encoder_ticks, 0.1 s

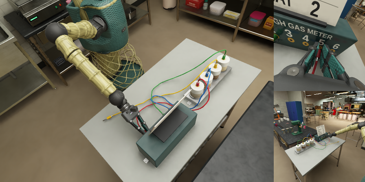R joints 151 48 -11 89 19 6 121, 847 -759 74, 81 -23 -54, -27 -96 0, 14. Torso joints 480. Camera 1143 -1057 968, -42 45 -79, 85 51 -15
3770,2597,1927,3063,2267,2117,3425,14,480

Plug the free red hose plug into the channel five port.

3772,2606,1933,3065,2262,2125,3422,25,480
